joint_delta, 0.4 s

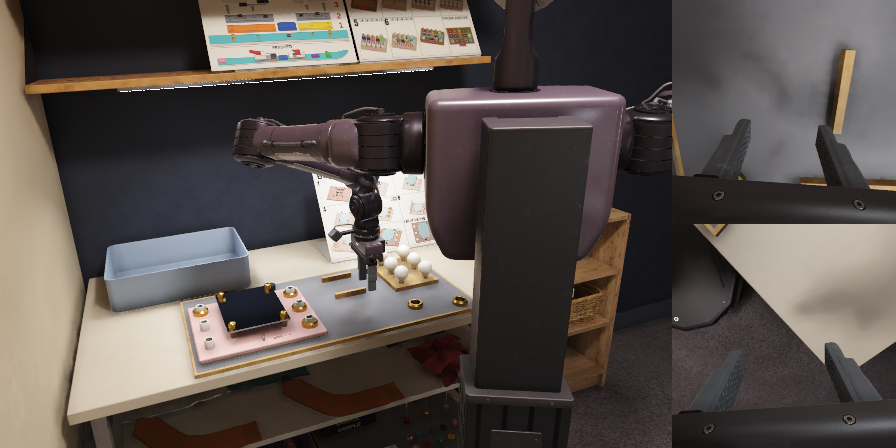R joints 96 38 -110 110 -73 -1 79, 426 -139 922, 0 0 -100, 99 -14 0, 69. L joints 84 68 -112 119 -67 -15 75, 356 282 857, 0 0 -100, 90 44 1, 56. Torso joints 772. Base. Camera -868 169 1459, 93 14 -34, 14 -99 -4

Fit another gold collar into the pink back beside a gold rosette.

R498500499500501498500500 L463308514494485466689500 T501 B500500500
